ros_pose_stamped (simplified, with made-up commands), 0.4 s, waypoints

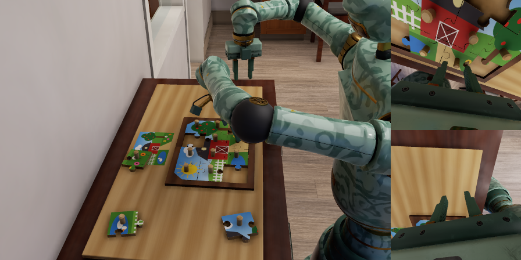R 435 -303 1027, -1 0 -100, -96 -26 1, 38. L 440 -39 975, -32 -5 -94, 20 -98 -2, 38. Base. Camera 399 927 1655, 14 -81 -57, -99 -14 -5
right_pose: {position: {x: 0.4354, y: -0.3025, z: 1.0273}, orientation: {x: 0.795, y: -0.606, z: -0.004, w: 0.001}}
right_gripper: {position: 0.0383}
left_pose: {position: {x: 0.4396, y: -0.0387, z: 0.9749}, orientation: {x: 0.981, y: 0.103, z: -0.166, w: 0.009}}
left_gripper: {position: 0.0383}
base: {forward: 0.0000, left: 0.0000, turn_left: 0.000}

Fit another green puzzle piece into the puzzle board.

right_pose: {position: {x: 0.4352, y: -0.3023, z: 1.0275}, orientation: {x: 0.795, y: -0.606, z: -0.004, w: 0.001}}
left_pose: {position: {x: 0.4777, y: 0.0145, z: 1.0078}, orientation: {x: 0.984, y: 0.132, z: -0.121, w: 0.010}}
